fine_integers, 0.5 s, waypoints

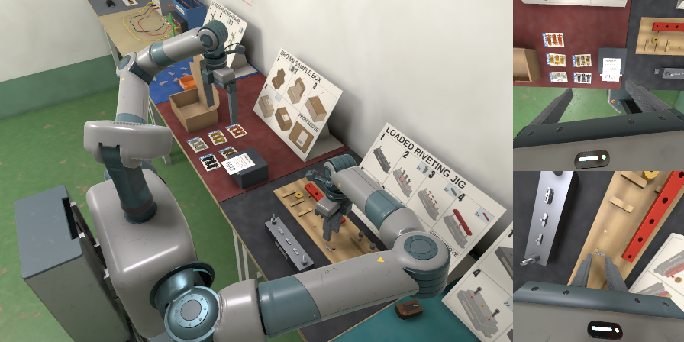R 553 -45 860, -1 0 -100, 96 28 -1, 32. L 425 411 1092, 0 0 -100, 16 -99 0, 128. Base. Camera 28 -600 1804, 33 66 -68, 87 -49 -4
55341,-4456,86032,-18841,-25060,81,3198,42462,41098,109162,31308,2564,-12,12800,0,0,0

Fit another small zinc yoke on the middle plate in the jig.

55635,-4295,83809,-18973,-25052,-9,3198,42449,41127,109157,31304,2566,-11,12800,-1,9,3
